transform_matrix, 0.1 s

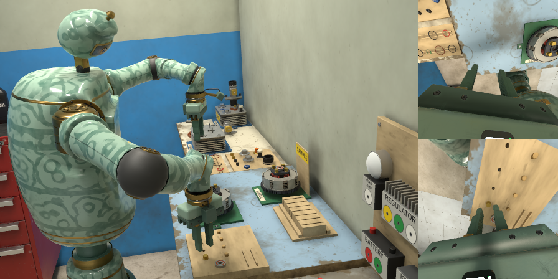R 330 -274 907, 1 -1 -100, 87 50 1, 24. L 388 221 1045, 0 0 -100, -34 -94 0, 45. Base. Camera 242 -1300 1519, 11 94 -31, 99 -14 -7
right matrix: -0.495 0.869 0.012 0.330 0.869 0.495 -0.008 -0.274 -0.013 0.006 -1.000 0.907; gripper: 0.024
left matrix: 0.939 -0.343 -0.001 0.388 -0.343 -0.939 0.002 0.221 -0.001 -0.002 -1.000 1.045; gripper: 0.045
base: 0.000 0.000 0.000

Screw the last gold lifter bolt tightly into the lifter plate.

right matrix: -0.495 0.869 0.012 0.330 0.869 0.495 -0.009 -0.272 -0.014 0.006 -1.000 0.902
left matrix: 0.939 -0.343 -0.001 0.388 -0.343 -0.939 0.002 0.221 -0.002 -0.002 -1.000 1.045
